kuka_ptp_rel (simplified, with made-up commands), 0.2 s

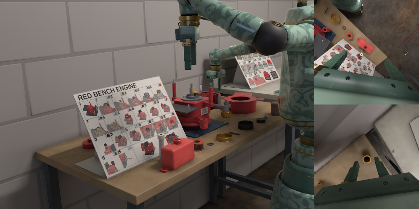R joints 66 59 -63 35 108 -90 53, 470 -651 808, 0 -1 -100, -80 -60 0, 46. L joints 99 64 -64 95 161 -157 99, 470 403 1112, 0 0 -100, 0 100 0, 110. Torso joints 300. Base. Camera 303 1546 1263, 24 -94 -24, -97 -23 -5

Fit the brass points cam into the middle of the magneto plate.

R: PTP_REL {A1 -0.49, A2 -2.67, A3 0.35, A4 -5.00, A5 -0.88, A6 2.17, A7 -3.49}
